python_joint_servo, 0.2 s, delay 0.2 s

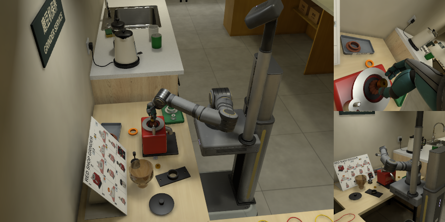R joints -90 78 -104 124 53 63 34, 415 5 217, 0 0 -100, 40 -92 0, 31, tips 13 17 105, 20 61 105, 6 61 106. Torso joints 507. Base. Camera 433 1270 1252, -6 -78 -62, -100 8 -1
arm.servo_j([-1.564, 1.367, -1.816, 2.164, 0.925, 1.105, 0.591])
arm.gripper.move(0.031)
arm.move_thumb(0.013, 0.017, 0.105)
arm.move_index(0.020, 0.061, 0.105)
arm.move_middle(0.006, 0.061, 0.106)
torso.move(0.507)
base.move(0.000, 0.000, 0.000)

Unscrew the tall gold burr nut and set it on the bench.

arm.servo_j([-1.152, 1.493, -1.786, 1.684, 0.804, 1.813, 1.556])
